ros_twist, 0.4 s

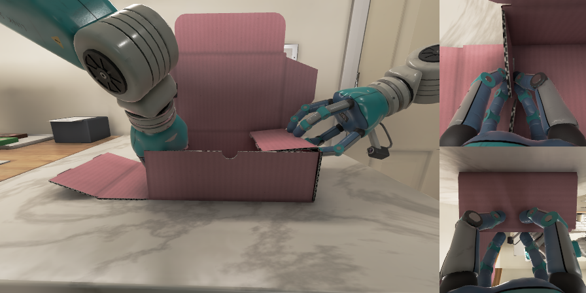R 499 -99 75, -5 87 -48, -73 29 62, 32, tips 0 -22 123, 21 0 123, 0 24 124, -23 0 124. L 493 137 20, 63 11 -77, 60 -69 40, 1, tips 0 7 123, 9 0 124, 0 -7 123, -8 0 122. Base. Head 6 15. Camera 170 10 145, 96 10 -26, 10 -99 0

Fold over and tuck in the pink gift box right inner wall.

right_twist: {linear: {x: -0.016, y: 0.011, z: -0.036}, angular: {x: -0.07, y: 0.02, z: 0.03}}
right_gripper: {position: 0.030}
right_thumb: {thumb_x: 0.000, thumb_y: 0.000, thumb_z: 0.000}
right_index: {index_x: 0.000, index_y: 0.000, index_z: 0.000}
right_middle: {middle_x: 0.000, middle_y: -0.003, middle_z: 0.001}
right_ring: {ring_x: 0.000, ring_y: 0.000, ring_z: 0.000}
left_twist: {linear: {x: -0.004, y: -0.003, z: -0.019}, angular: {x: 0.02, y: -0.03, z: -0.02}}
left_gripper: {position: 0.000}
left_thumb: {thumb_x: 0.003, thumb_y: -0.035, thumb_z: -0.030}
left_index: {index_x: -0.046, index_y: 0.000, index_z: -0.048}
left_middle: {middle_x: 0.000, middle_y: 0.045, middle_z: -0.048}
left_ring: {ring_x: 0.047, ring_y: 0.000, ring_z: -0.048}
cmd_vel: {linear: {x: 0.000, y: 0.000}, angular: {z: 0.000}}
head: {pan: 0.00, tilt: 0.00}
